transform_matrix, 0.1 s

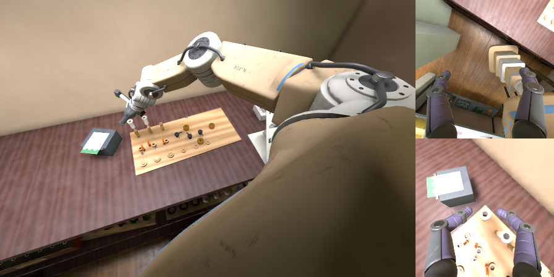R 662 -188 954, 63 22 -74, 32 -95 0, 45, tips 0 -31 146, 0 30 147. L 355 312 1280, 0 0 -100, 0 -100 0, 126, tips 0 75 146, 0 -74 147. Base. Head -48 53. Camera 67 -54 1470, 40 -44 -80, -74 -67 0
right matrix: 0.705 0.321 0.632 0.662 0.238 -0.947 0.216 -0.188 0.668 -0.002 -0.744 0.954; gripper: 0.045; thumb: 0.000 -0.031 0.146; index: 0.000 0.030 0.147
left matrix: 1.000 0.001 -0.002 0.355 0.001 -1.000 -0.001 0.312 -0.002 0.001 -1.000 1.280; gripper: 0.126; thumb: 0.000 0.075 0.146; index: 0.000 -0.074 0.147
base: 0.000 0.000 0.000
head: -0.839 0.930

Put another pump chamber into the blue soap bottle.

right matrix: 0.705 0.320 0.632 0.662 0.237 -0.947 0.215 -0.190 0.668 -0.002 -0.744 0.953
left matrix: 1.000 0.001 -0.002 0.355 0.001 -1.000 0.000 0.312 -0.002 0.000 -1.000 1.280
